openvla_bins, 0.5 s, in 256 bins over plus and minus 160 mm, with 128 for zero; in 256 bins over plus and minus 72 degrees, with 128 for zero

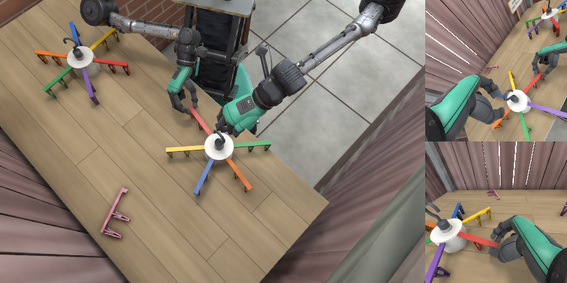R -73 -112 1055, 38 75 54, -80 56 -20, 15, tips 14 31 125, 24 63 126, 6 60 125, -10 41 65, -21 39 58. L 59 -49 857, 0 35 94, 95 -30 11, 30, tips 15 -25 125, 24 -69 125, 6 -69 126, -10 -40 66, -21 -39 60. Base. Camera 1023, 0 -35 -94

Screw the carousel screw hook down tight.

120 104 95 128 128 128 90 128 123 127 128 133 128 128 135 128 128 128 129 128 128 129 132 126 123 128 128 128 79 128 128 128 128 128 128 128 128 128 128 128 128 128 128 128 128 128 128
